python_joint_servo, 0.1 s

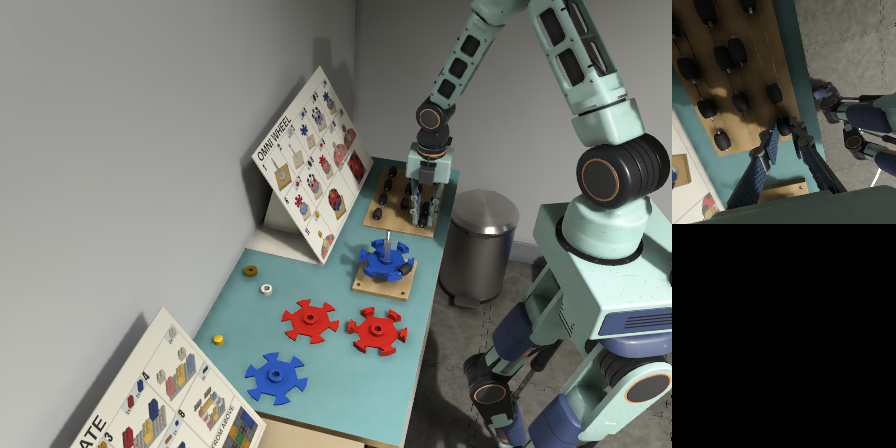R joints 66 41 11 121 -22 20 -104, 253 -334 36, 0 0 -100, -92 38 0, 21. Torso joints 410. Base. Camera 603 796 996, -10 -76 -65, -99 12 0
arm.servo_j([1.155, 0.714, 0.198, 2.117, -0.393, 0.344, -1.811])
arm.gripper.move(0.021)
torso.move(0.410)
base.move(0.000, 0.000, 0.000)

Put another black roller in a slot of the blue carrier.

arm.servo_j([1.156, 0.669, 0.226, 2.124, -0.379, 0.385, -1.811])
arm.gripper.move(0.000)
